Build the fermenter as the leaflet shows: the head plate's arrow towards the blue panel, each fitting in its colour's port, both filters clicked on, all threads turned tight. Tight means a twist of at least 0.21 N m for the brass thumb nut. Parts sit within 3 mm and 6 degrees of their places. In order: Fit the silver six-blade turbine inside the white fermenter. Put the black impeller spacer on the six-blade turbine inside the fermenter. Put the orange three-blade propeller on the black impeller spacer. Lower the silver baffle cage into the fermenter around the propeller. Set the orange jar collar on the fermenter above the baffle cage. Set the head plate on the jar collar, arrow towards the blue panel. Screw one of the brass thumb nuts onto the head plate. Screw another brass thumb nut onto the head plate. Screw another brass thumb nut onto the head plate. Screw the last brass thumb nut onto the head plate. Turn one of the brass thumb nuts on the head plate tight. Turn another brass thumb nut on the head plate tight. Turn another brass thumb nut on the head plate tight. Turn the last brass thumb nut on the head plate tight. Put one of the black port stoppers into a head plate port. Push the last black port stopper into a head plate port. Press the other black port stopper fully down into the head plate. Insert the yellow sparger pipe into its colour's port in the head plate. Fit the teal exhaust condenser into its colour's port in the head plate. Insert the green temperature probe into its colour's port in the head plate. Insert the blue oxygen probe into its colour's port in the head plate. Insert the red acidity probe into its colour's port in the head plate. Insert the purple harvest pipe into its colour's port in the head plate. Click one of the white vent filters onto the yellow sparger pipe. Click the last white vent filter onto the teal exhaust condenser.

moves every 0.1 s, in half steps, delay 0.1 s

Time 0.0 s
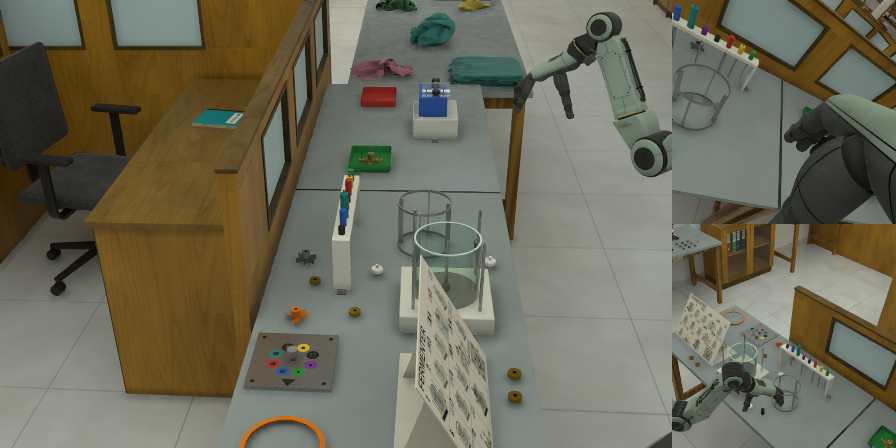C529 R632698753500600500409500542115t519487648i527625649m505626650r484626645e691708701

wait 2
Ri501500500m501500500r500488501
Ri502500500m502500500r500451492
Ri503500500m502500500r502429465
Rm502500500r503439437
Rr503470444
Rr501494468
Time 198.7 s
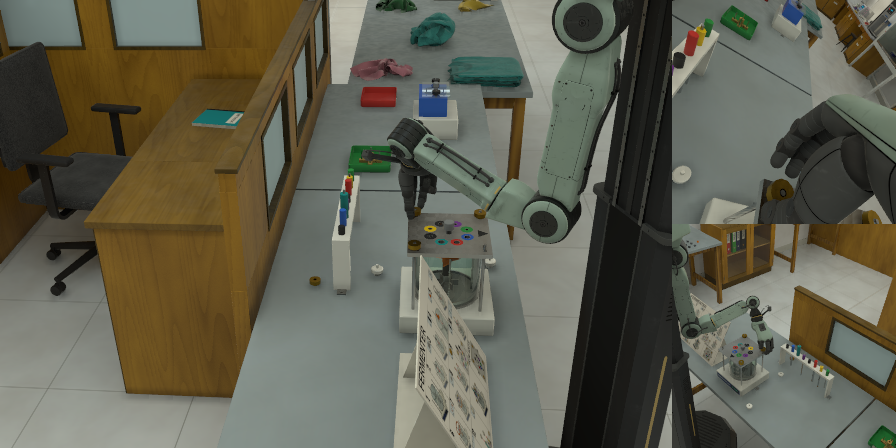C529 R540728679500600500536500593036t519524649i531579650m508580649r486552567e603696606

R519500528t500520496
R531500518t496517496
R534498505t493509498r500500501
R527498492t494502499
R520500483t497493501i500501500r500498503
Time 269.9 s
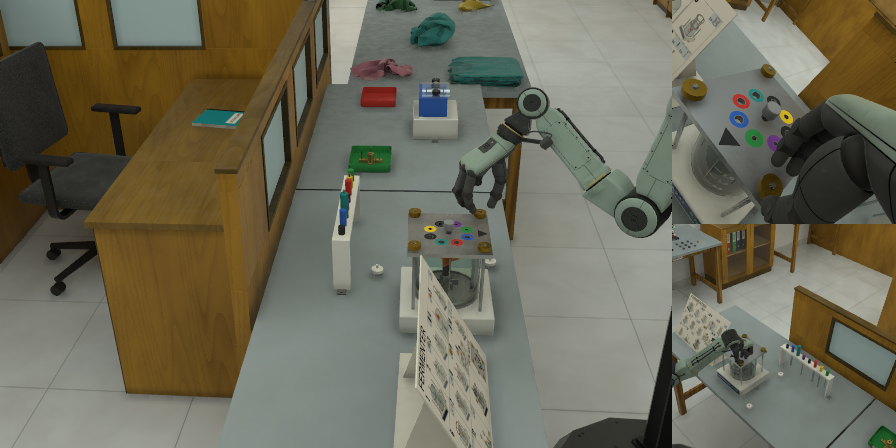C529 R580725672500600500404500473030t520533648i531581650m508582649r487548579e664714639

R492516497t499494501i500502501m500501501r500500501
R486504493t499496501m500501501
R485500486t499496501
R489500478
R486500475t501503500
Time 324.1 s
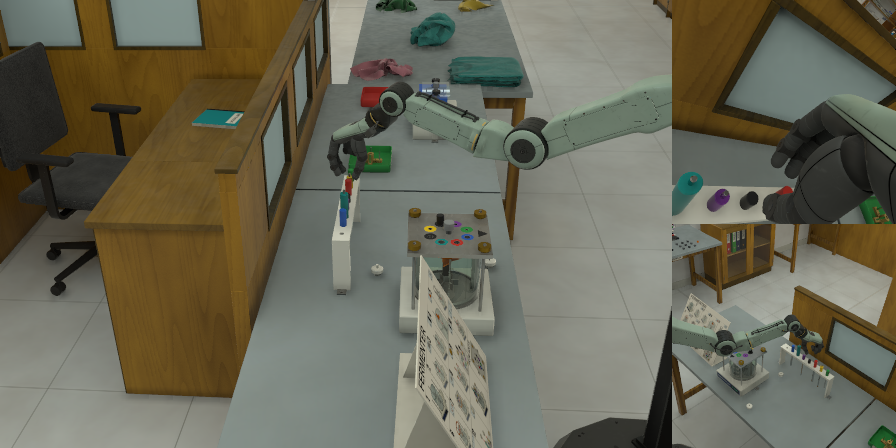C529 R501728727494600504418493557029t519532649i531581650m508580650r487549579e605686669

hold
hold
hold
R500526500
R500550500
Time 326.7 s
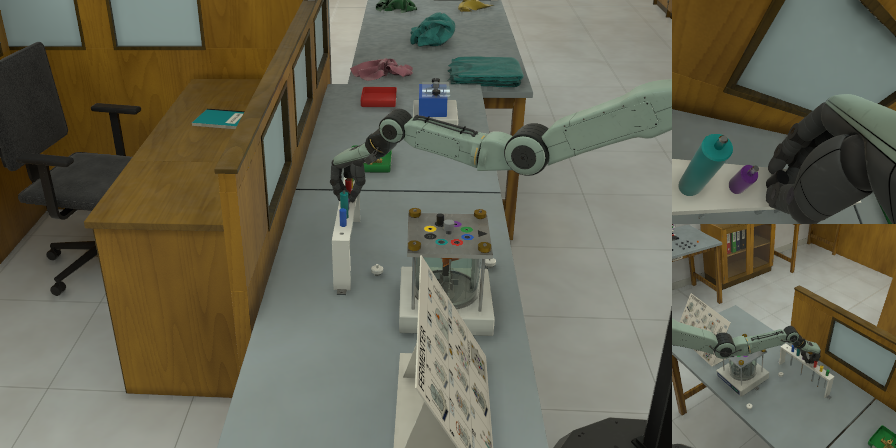C529 R500745727494600504418493557007t520543648i531572650m508568649r487549576e606689669

Rr500500497
Rr500500497
Rr500501497
R500486500
R500460500r500501497
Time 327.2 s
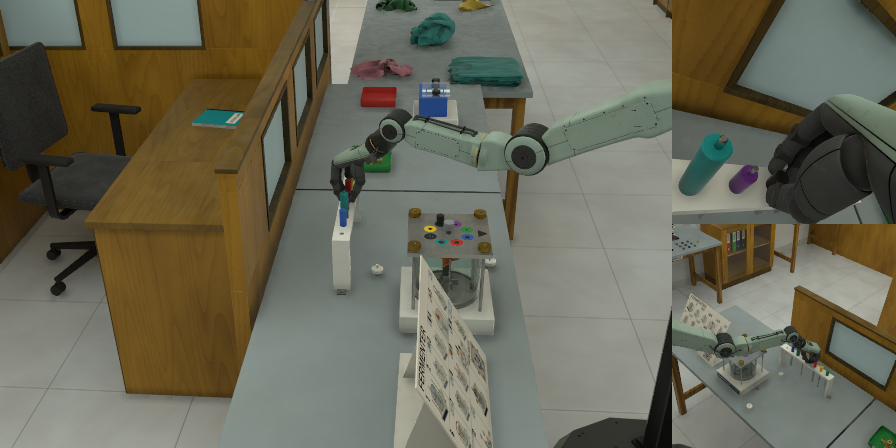C529 R500745727494600504418493557007t520543649i531571650m508568649r487549572e606689669

R505442490
R516436476m500496499r500501497
R524438463i498489496m500499499
R530444450
R537456439
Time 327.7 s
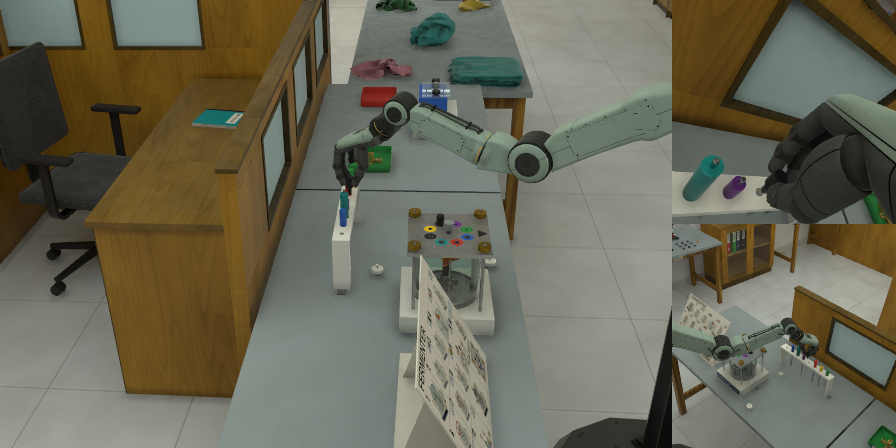C529 R503730723494600504418492557006t519543648i531572650m508565648r487551568e608693666

R543464431
R546466422
R550470417
R553474414
R553476414
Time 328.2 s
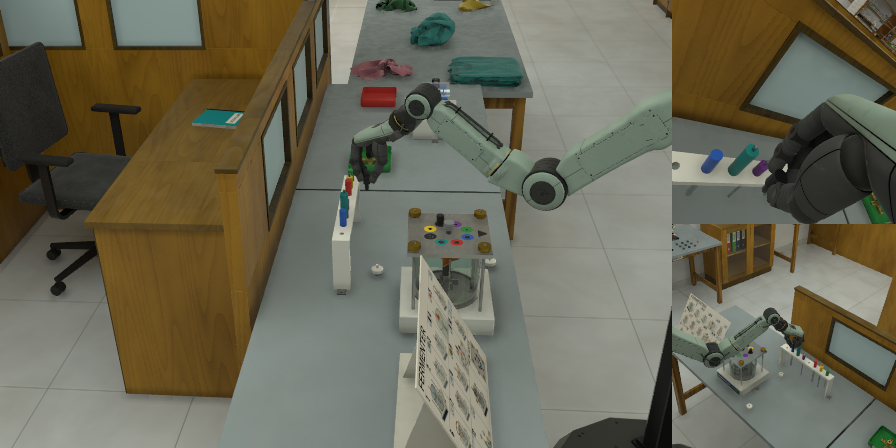C529 R515720704493600505418492557006t519544648i531572650m508565648r487551568e615706656

R553478414i498488496m500499500r500501500
R554478416
R553478414
R553478414
R551482413
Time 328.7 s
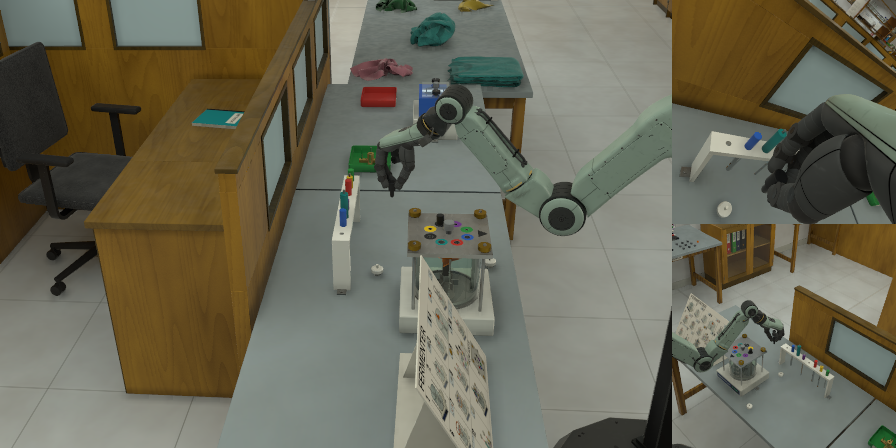C529 R530713681493600505418492557006t519544648i532572650m508566648r487552568e622716645

R553486411
R554492413
R551508418
R545530426
R530544450
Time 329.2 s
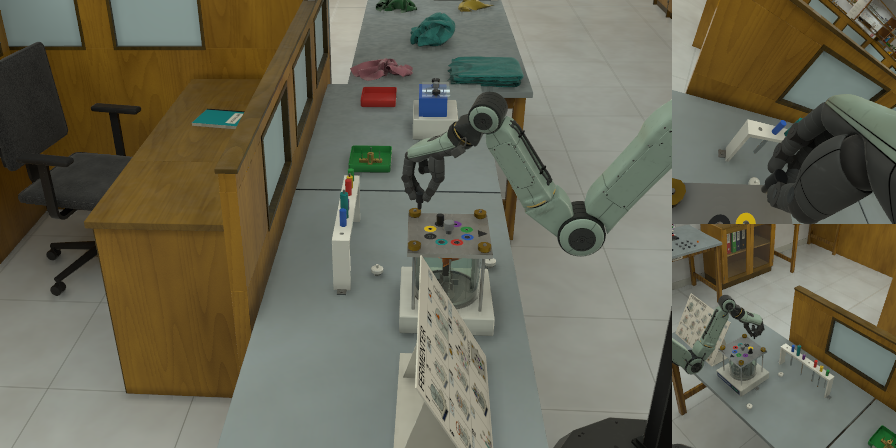C529 R545711658493600504418492557006t519544648i532572650m508566648r487552568e630722633

R514548477
R502536493
R499516498
Rt503514496i497487496m500499501
R500500500
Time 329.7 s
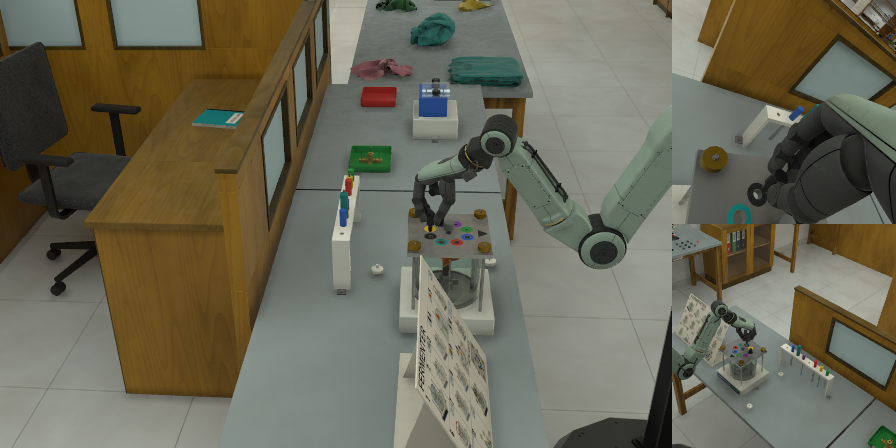C529 R549720651494600504418493557006t519544648i532572650m508566648r487552568e639727629

hold
R501504502
R501512502
R503518500
R502518499
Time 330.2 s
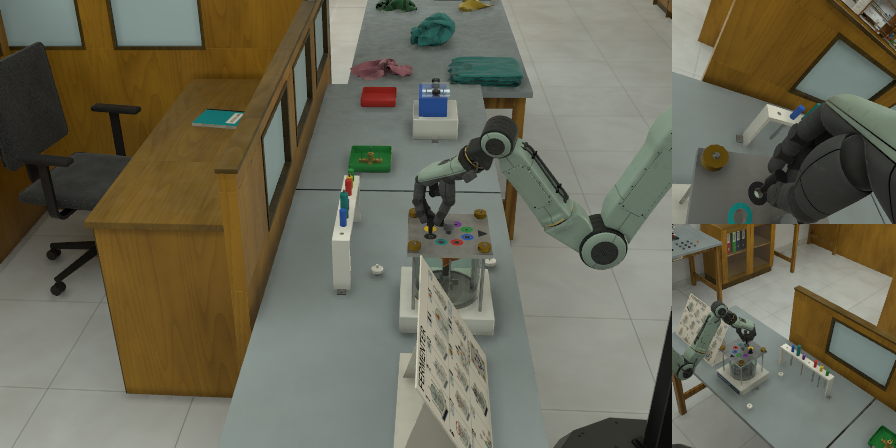C529 R549721651494600504418493557006t519544649i531572651m508565650r487552568e639728629

R500512500
R500504500
hold
hold
Rt504518494i497485494m500498499
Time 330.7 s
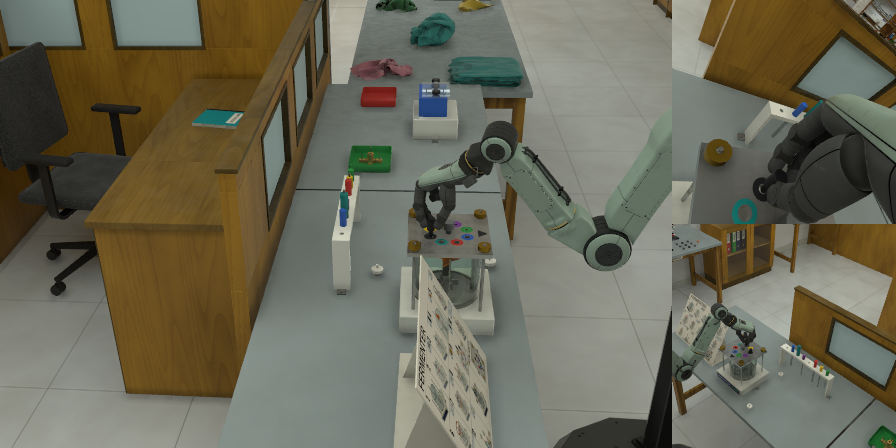C529 R549724651494600504418493557006t519544649i531572651m508565650r487552568e641728629

R500502500t506528488i496480491m500493496r500500501
R500508500t506532485i496477490m499491495
R500514500t506534484i496476490m499490495r499500500
R500518500t506533485i495475490m499491496r500500499
R498520501t508529487i492473489m500497500
R501524502t509526488i492474489m500491495
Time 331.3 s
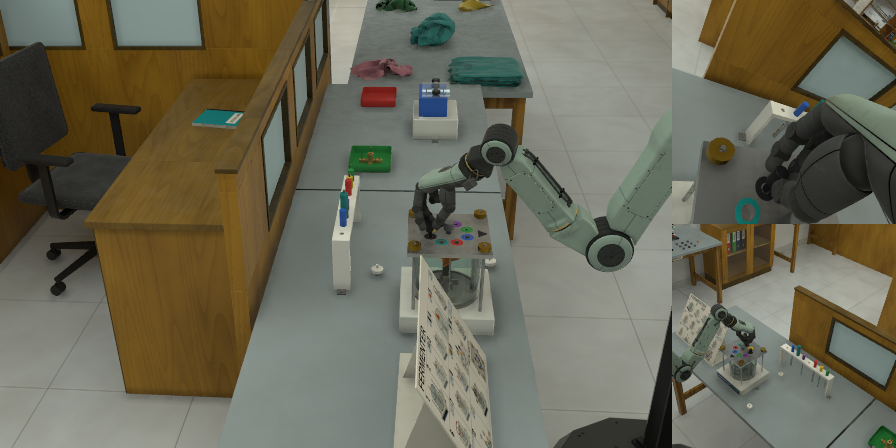C529 R549725650494600504418492557000t517549646i534573651m507560647r486552568e642729629

R501530504499500498500t510527488i496474490m500492495
R501528504t507527488m500496497
R498526501t504527487i492478492m499496497
hold
hold
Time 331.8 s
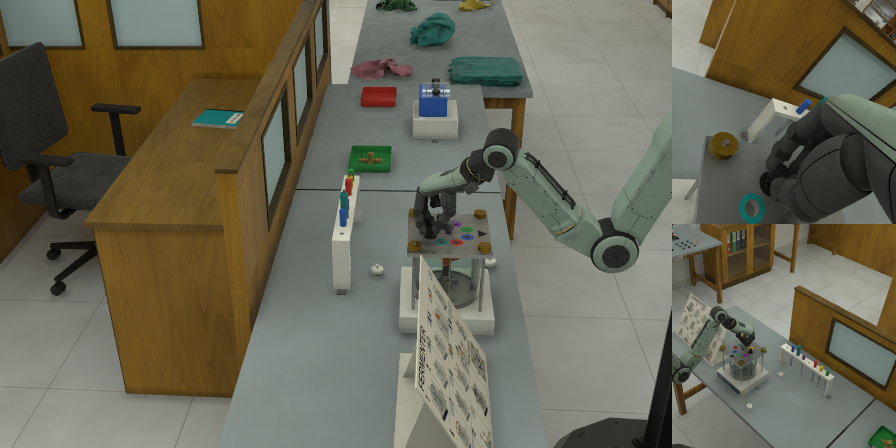C529 R549728650493600503418492557000t519550646i534574651m507556645r487552567e645730629

hold
hold
R497516505
R495510504t504520492i495482494m500496498
R497508503t501507497i498494498m500499499
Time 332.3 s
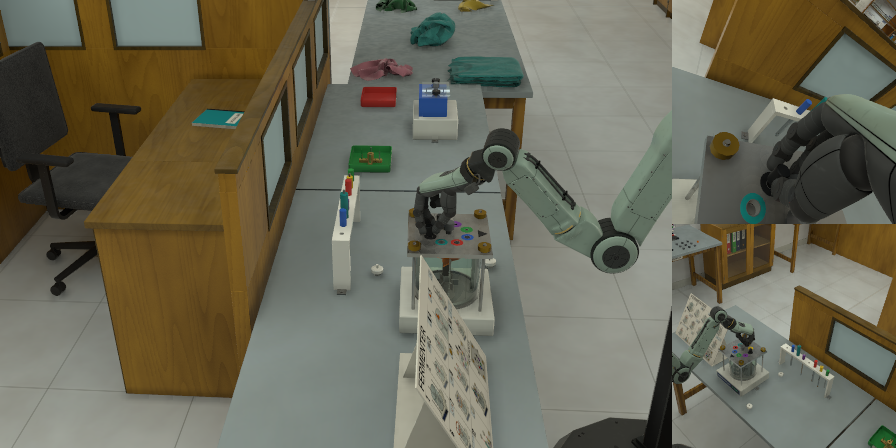C529 R549728650493600503418492557000t518550646i533575652m506557644r487552567e645730629

Rt500500499i500501500m500501500
Rt500499500
Ri500501500m500501500
Rt499500500m500502501
Rt499499500i500503500m500504501
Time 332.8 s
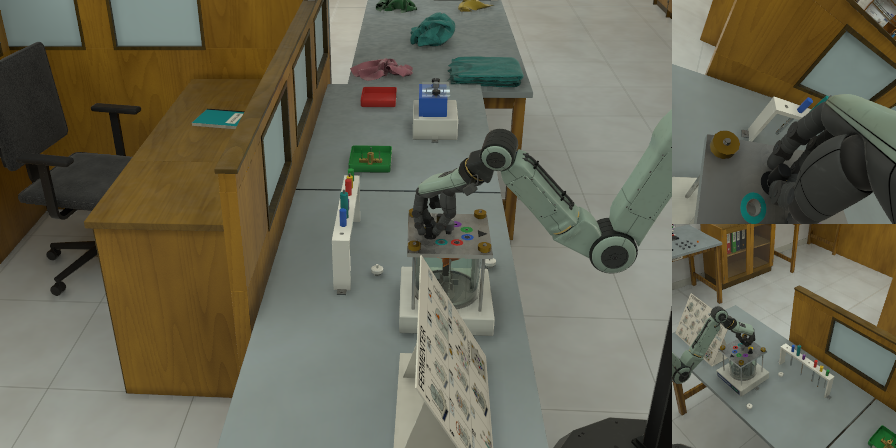C529 R549728651494600503418493557001t519547646i533577652m506557644r487552567e645730629

Rt499493501i499505499m500512503r500499503
Rt500486501i498505498m500516503r500499506
R498500501t501486502i498501499m501517504r500499507
Rt501493501i499499499m502512503r500499507
Ri499498500m502506502r500499506
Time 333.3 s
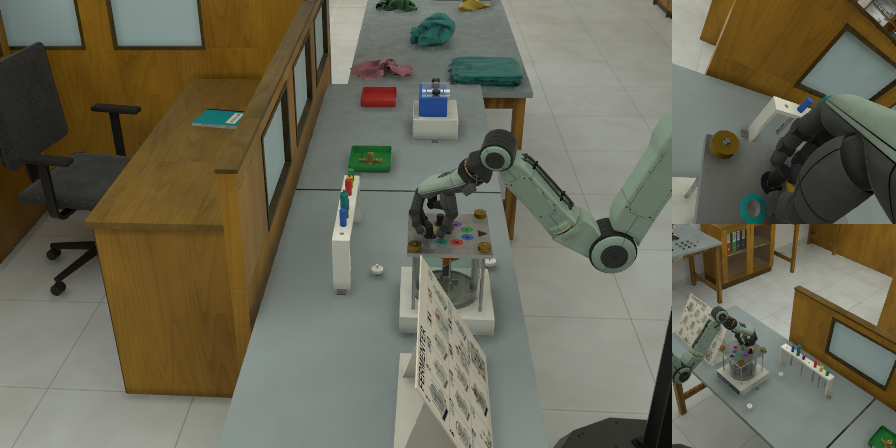C529 R549729651494600503418493557025t519534648i532581650m506575648r487550574e645730629

Ri499498500r500498505
R500492500
R500482500i500499500
R500476500
R500474500
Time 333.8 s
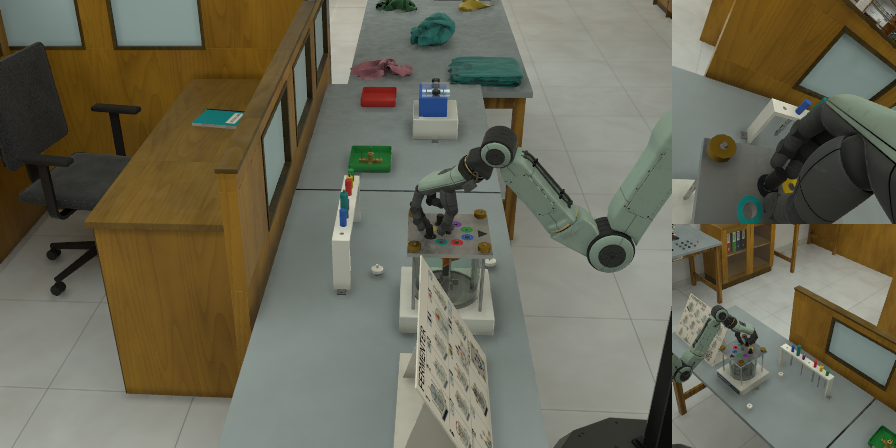C529 R549726651494600503418493557026t519534648i531579650m508579650r487548579e643729629

R500482500
R500494500
hold
hold
hold
R497490500
